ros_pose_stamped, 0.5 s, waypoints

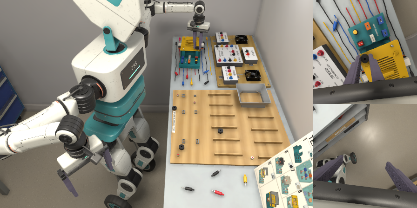R 219 -470 229, 0 0 -100, -40 -92 0, 128. L 243 637 104, 0 0 -100, -100 0 0, 23. Base. Camera 640 -770 993, -33 64 -69, 91 41 -6
right_pose: {position: {x: 0.2195, y: -0.4699, z: 0.2290}, orientation: {x: -0.979, y: 0.204, z: 0.001, w: 0.001}}
right_gripper: {position: 0.1280}
left_pose: {position: {x: 0.2434, y: 0.6374, z: 0.1037}, orientation: {x: -0.707, y: 0.707, z: -0.001, w: 0.000}}
left_gripper: {position: 0.0235}
base: {forward: 0.0000, left: 0.0000, turn_left: 0.000}

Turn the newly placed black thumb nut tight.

right_pose: {position: {x: 0.2193, y: -0.4699, z: 0.2290}, orientation: {x: -0.979, y: 0.204, z: 0.001, w: 0.001}}
left_pose: {position: {x: 0.2424, y: 0.6373, z: 0.1037}, orientation: {x: -0.232, y: 0.973, z: -0.001, w: 0.000}}
left_gripper: {position: 0.0177}
